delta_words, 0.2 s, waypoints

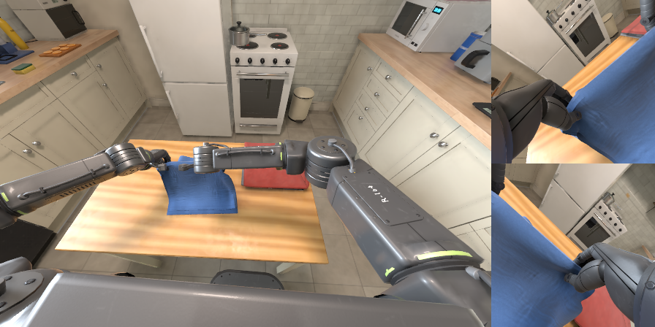R -115 506 375, 0 100 3, -1 -3 100, 2, tips 15 36 103, 18 51 105, 3 49 105, -11 46 103, -23 46 92. L -301 507 374, 0 100 3, -1 3 -100, 3, tips 14 -35 102, 18 -51 106, 4 -49 105, -11 -45 103, -23 -45 92. Base. Head 4 52. Camera 643, 0 79 61, 100 0 0

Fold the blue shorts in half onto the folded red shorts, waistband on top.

R up 36 away 5 tipaway 1 close 2t504535475i499475488m501488494r500499499l500500500 L up 36 away 5 tipaway 1 ccw 1 close 3t505464475i499526487m500512494r500502499l500500500 B500500500 E499500
